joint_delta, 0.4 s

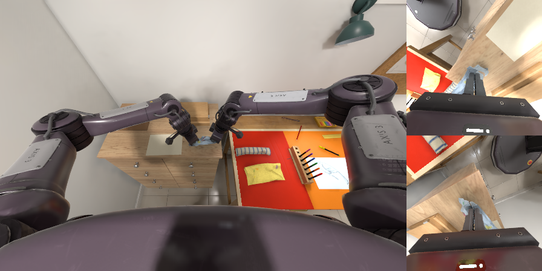R joints 90 25 -117 89 -50 1 87, 513 -56 1016, 9 21 -97, -92 39 0, 2. L joints 71 30 -89 90 -66 -17 89, 502 53 1017, 13 -19 -97, 82 57 0, 2. Torso joints 930. Base. Head 0 56. Camera 129 0 1629, 56 0 -83, 0 -100 0

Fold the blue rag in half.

R509541523559498472549498 L504545518550504503504498 B500500500 E499500
